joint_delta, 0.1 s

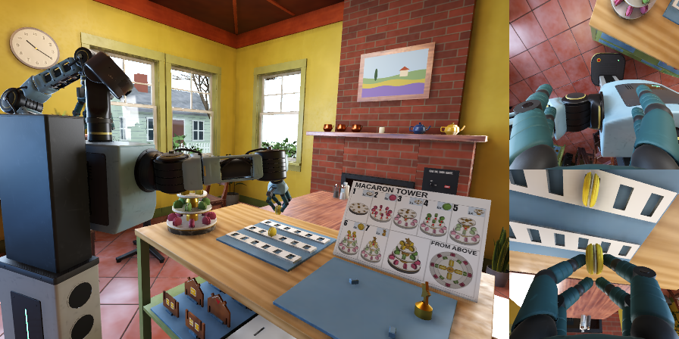R joints 98 57 -103 77 -95 67 121, 614 -393 121, 35 -6 -94, 16 99 0, 18, tips 19 -17 130, 19 18 131, -19 10 128, -19 -9 128. L joints 170 53 -98 115 -18 115 -13, 179 181 453, 0 0 -100, 0 -100 0, 112, tips 19 66 131, 19 -66 131, -19 -66 131, -19 66 131. Torso joints 627. Base. Camera -514 -678 451, 93 34 -14, 35 -94 3

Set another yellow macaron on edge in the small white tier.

R546482504594542527435485t500506498i500491497m500501500r500499500 L500499500497500502500500 T499 B500500500
